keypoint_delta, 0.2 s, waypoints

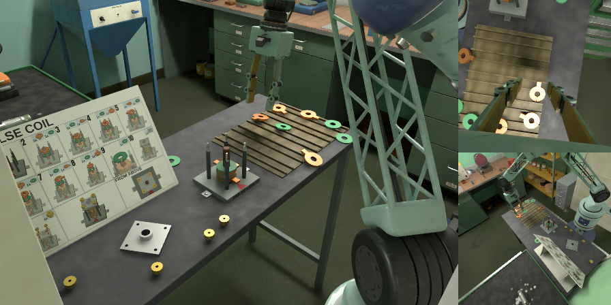R 110 594 1224, -14 98 -16, -74 0 67, 74. Base. Camera 693, 0 55 83, 100 0 0

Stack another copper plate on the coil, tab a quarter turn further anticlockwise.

R516542539492502505499498499 B500500500
